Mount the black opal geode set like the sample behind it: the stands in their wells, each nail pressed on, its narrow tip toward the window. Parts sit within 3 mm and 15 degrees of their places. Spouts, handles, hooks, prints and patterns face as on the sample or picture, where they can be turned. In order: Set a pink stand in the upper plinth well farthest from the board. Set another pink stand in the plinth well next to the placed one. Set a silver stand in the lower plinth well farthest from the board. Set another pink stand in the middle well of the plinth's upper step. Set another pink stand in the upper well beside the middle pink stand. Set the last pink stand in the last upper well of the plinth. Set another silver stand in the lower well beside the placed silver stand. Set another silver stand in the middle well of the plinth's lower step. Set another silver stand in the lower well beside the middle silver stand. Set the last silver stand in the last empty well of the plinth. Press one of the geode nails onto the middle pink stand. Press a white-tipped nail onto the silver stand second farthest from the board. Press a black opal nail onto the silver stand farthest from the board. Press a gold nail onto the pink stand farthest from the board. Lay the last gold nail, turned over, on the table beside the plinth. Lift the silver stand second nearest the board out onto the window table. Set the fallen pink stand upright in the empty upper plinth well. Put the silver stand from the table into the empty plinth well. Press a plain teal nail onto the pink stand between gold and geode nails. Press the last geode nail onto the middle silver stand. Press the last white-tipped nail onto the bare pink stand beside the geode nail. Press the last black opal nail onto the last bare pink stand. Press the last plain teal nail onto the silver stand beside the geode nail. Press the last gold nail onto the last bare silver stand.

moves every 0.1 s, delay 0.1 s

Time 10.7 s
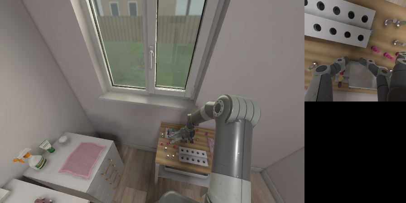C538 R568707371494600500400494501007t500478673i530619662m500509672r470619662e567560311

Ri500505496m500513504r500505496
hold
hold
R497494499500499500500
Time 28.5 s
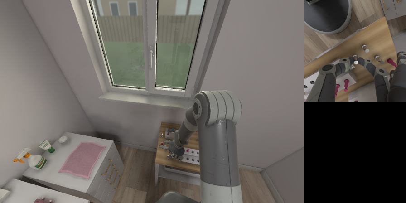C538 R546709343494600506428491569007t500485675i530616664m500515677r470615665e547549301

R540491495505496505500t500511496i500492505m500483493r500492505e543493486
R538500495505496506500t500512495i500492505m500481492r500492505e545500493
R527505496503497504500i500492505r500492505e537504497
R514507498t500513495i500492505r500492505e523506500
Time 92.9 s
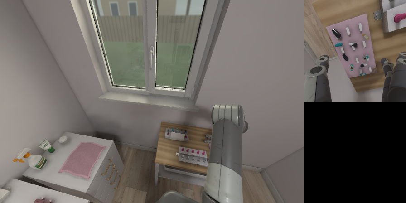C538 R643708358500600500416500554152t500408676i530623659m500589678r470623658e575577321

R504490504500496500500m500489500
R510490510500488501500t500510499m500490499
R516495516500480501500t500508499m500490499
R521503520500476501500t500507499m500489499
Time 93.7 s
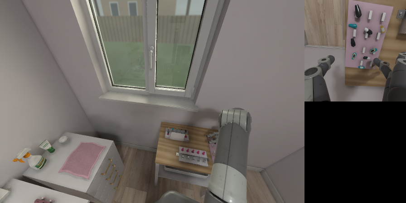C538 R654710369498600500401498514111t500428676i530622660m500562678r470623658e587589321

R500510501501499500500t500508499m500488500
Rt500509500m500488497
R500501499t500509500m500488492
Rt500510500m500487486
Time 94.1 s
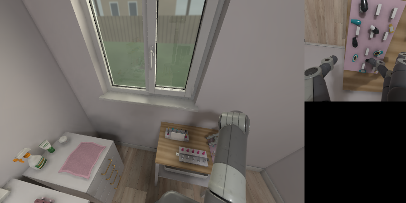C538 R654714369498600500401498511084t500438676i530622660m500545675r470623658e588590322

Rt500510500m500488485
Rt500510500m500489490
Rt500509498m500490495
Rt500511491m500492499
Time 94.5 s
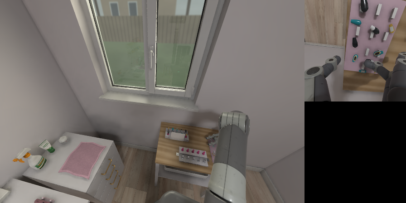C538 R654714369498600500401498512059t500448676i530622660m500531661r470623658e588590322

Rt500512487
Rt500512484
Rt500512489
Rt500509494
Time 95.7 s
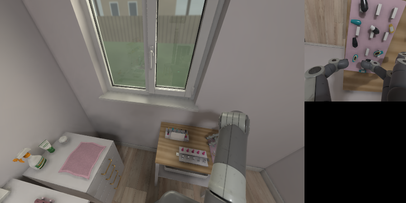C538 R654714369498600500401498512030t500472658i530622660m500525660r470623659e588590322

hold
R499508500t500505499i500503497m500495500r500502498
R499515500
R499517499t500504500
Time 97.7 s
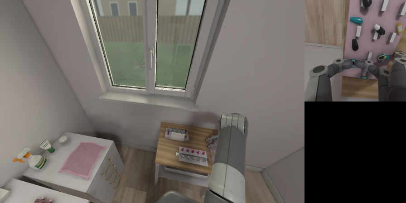C538 R654720369498600500401498512005t500482658i530615666m500510660r470619662e590594322

R500478500i500504497r500496503
R499462500
R496451499500499500500e485469493
R484453496500498500500
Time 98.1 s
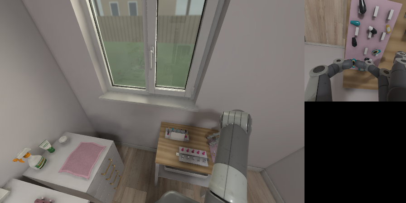C538 R653706369498600501401498511005t500482658i530618663m500510660r470615665e586584320

R469466492499497500500e478462487
R455481488499494500500e477461484
R445493486499493500500
R440499485499493500500
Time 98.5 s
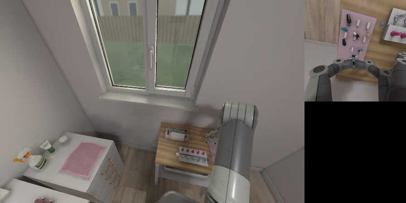C538 R632696363499600501400499502005t500482658i530619662m500510660r470615665e575567314

R439500485499492501500
R440500484499492501500
R441500484499493500500
R440500485499493500500e469481487
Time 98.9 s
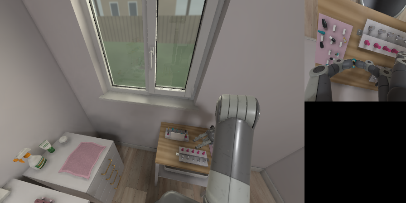C538 R608696357499600500400499492005t500482658i530619662m500510660r470615665e562556307

R441501485500493501500e471484488
R448504486500493501500
R458508489499495501500
R476509494499497501500
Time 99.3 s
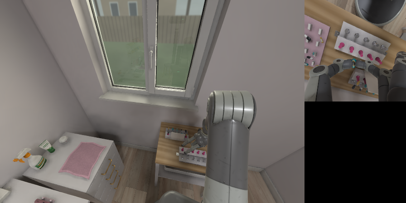C538 R586698351499600500402499482005t500482658i530619662m500510660r470615665e552550303

R491508498
hold
R501502500
hold
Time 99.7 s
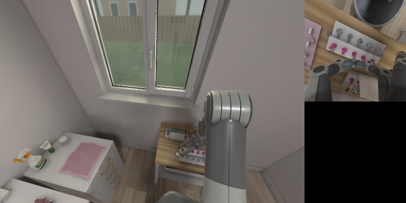C538 R583700351498600500402498481005t500482658i530619662m500510660r470615665e552551304

hold
hold
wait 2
R499509499
R499518499500501500500
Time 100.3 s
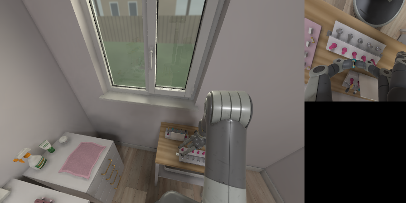C538 R583702351498600500402498481005t500482658i530619662m500510660r470615665e552552305

R499518499
R499514500r500501499
R500512500i500501499
R500512500
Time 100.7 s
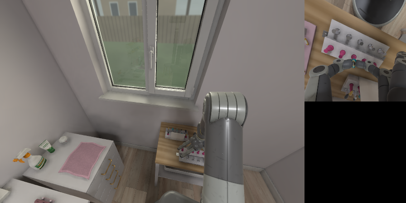C538 R583708351498600500402498482005t500482657i530619662m500510660r470615665e554555309

R500516500
R500517500
R499516500
R499514500
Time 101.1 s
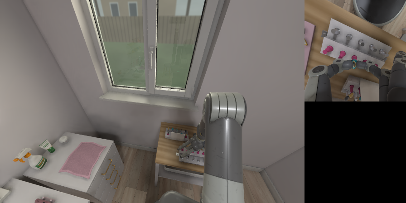C538 R584709352499600501402499482006t500482654i530617664m500512657r470616664e555556310

R499506500499501500500
R499499500499504500500
R499497500499514500500e489500501
R499498501500524500500
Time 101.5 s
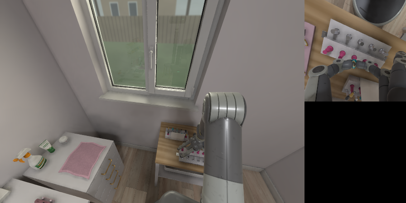C538 R583708351499600500400499492005t500482657i530617664m500510660r470616664e552555309

R499500501500526499500
R500501500500522499500
R500501500500513500500
R500502500
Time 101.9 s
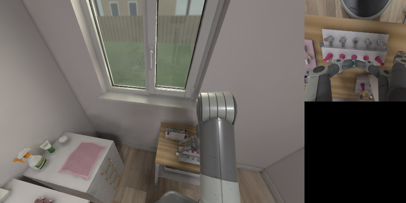C538 R583708351500600500403500523005t500482658i530617664m500510660r470616664e548556310

hold
hold
R500499500
R500497500i500502498r500499501
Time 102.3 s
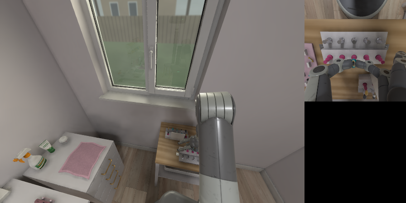C538 R583708351500600500403500523004t500482658i530617664m500509660r470616664e548556310

R500496500i500501499r500498501
Rr500497502
Ri500502499r500497502
Ri500501499r500497502
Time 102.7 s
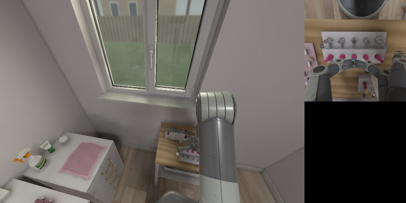C538 R583707351500600500403500523004t500482658i530615665m500509660r470613666e548555309

Rr500496503
Ri500499501r500496503
Rt500503499i500498501m500496498
R500503500t500501499i500499501m500499499r500501499
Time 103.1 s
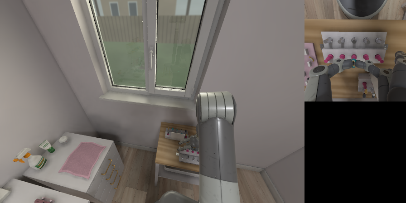C538 R583707351500600500403500523004t500482658i530614666m500509660r470609669e548555309

R500506500t500499500i500501500m500501500r500503498
Rt500498500m500502500
Rt500496500m500504500
Rt500494500m500505500
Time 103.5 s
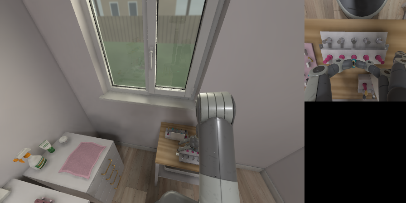C538 R583708351500600500403500523009t500479658i530615665m500512660r470612667e548556310

Rt500492500i500505496m500512500r500506495
Rt500496500m500509500r500509493
Rt500500501i500508493m500506500r500510492
R500499500t500500501m500503500
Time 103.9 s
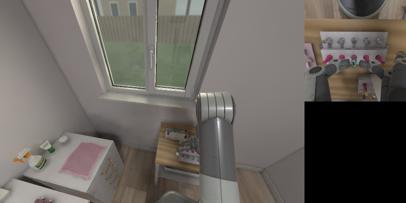C538 R583708351500600500403500523023t500475658i530620661m500521660r470620660e548556310

R500498500t500499500i500505496m500502500r500505496
R501495499500501500500t500499500i500505496m500502500e493499499
R503489499500502500500e492496496
R506485500500505500500e496494493
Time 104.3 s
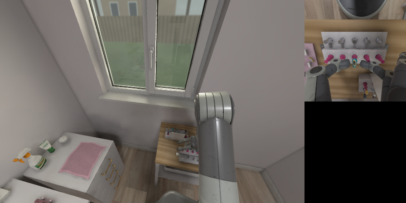C538 R584705351500600500403499526025t500474658i530624658m500523660r470624657e546555309

R518486499499516500500e500497496
R529490499499527500500e503502502
R536495500500532500500e506507508
R540499499500535500500e508511512
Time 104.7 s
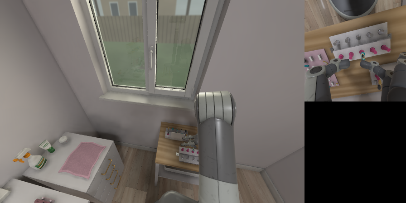C538 R595701351500600500418500557026t500474658i530623658m500523660r470624657e547556309

R541501498500536500500e510514513
R541500499501536500500e510515513
R541500499501536500500e509516514
R541500498500536500500
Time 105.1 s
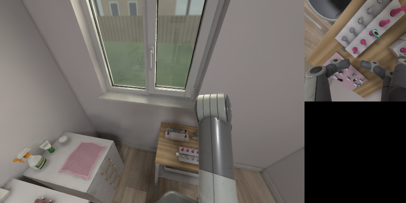C538 R613701350499600501461499592026t500474658i530623658m500523660r470624657e552562315

R540500498500535500500
R540500498501536499500
R540502499501536499500e512523515
R538506499500533500500e513526516
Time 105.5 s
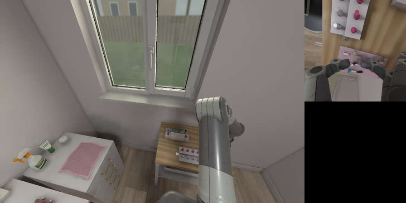C538 R631701349500600501515499599026t500474658i530623658m500523660r470624657e557571322

R529518499500525500500e514528515
R519527499501517499500
R509523500501508499500
R502513500
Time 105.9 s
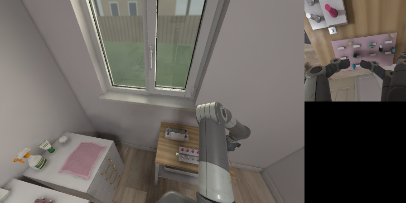C538 R640711349500600501542499591026t500474658i530623658m500523660r470624657e563582327

R500505500
hold
hold
hold
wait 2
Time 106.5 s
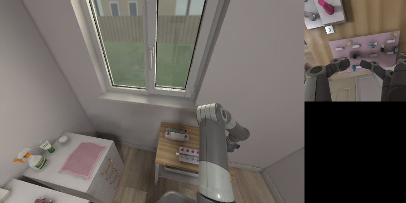C538 R640712349501600502542498591026t500474658i530623658m500523660r470624657e563583327

hold
R498507500t500506500m500495500
R498514501
R499516500m500495500
R500514500t500504500m500495500
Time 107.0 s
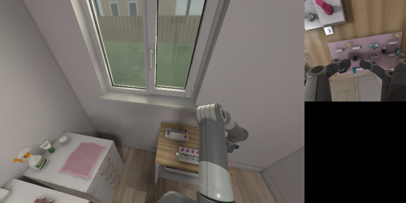C538 R639716349501600501542498591016t500479658i530623658m500519660r470624657e564585328

R500509500m500495500
R500504500t500503500m500495500
Rt500504500m500495500
Rt500504499m500495500
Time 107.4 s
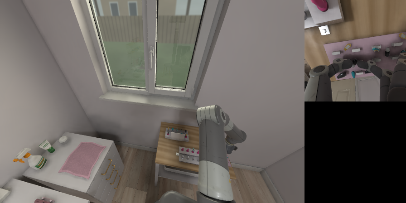C538 R639719349501600502542498591008t500482658i530623658m500514660r470624657e565587329

Rt500504499m500495500
Rt500500499m500499500
R500501499t500502498i500500499m500496497r500498502
Ri500498501r500495504
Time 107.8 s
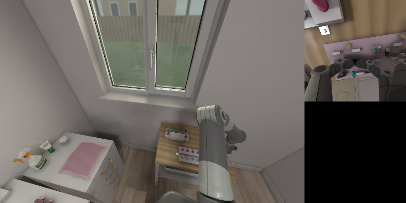C538 R639719349501600502542498591004t500484658i530623659m500511660r470624657e565587329

Rt500503499i500497502m500495498r500494505
R500500500t500503499r500493505
R500498500
R500496500i500503497r500496503
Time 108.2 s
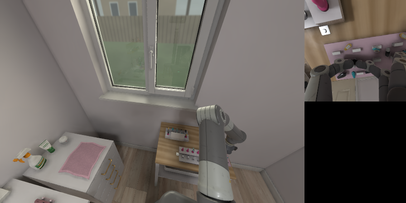C538 R639719349501600502542498591004t500484658i530615665m500511660r470617663e565587329

R500489500
R500481500
R496469500500498500500e489482493
R490460499500494500500e483474489
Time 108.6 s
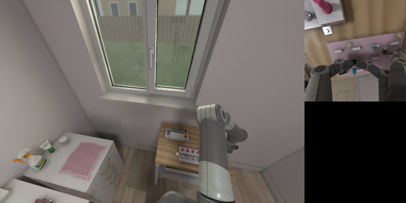C538 R639713349501600502541498591004t500484658i530613667m500511660r470615664e562581327

R478466497500488500500
R467479495499481500500
R459491495499477501500
R454497494499475501500
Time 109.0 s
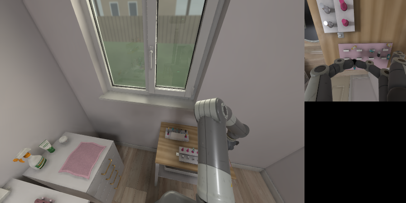C538 R625700347500600502516498599004t500484658i530613667m500511660r470615665e554568319

R453500494499474500500e479479485
R453500494500473500500e480480485
R453501494500474500500
R454500493499474500500r500499501
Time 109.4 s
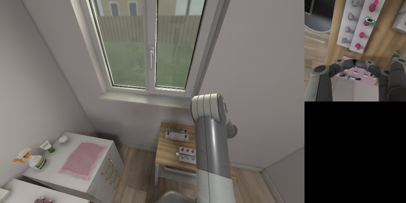C538 R607700345500600502480498598004t500484658i530613667m500511660r470615665e545558312

R454500493499474501500
R453500494500474501500
R454500494500474500500e485487483
R455501494499475500500e485490485
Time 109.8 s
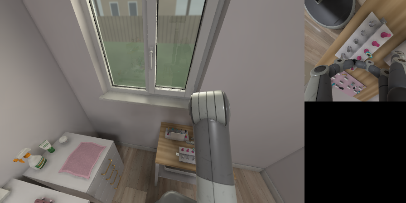C538 R584700342499600502439498579004t500484658i530613667m500511660r470614665e539551304

R460505495499478500500e490494490
R469508496500482501500e493497496
R482508497500490501500e498501501
R493508499e501503504
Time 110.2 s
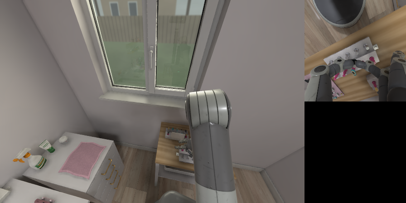C538 R571702340499600501421498561004t500484658i530613667m500511660r470614665e536549301

hold
hold
hold
R500500500
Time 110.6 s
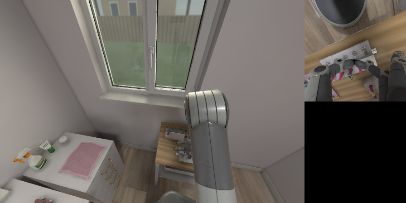C538 R570704340499600501421498561004t500484658i530613667m500511660r470614665e536550302

hold
R500500500500499500500
hold
R500500500500500500500
hold
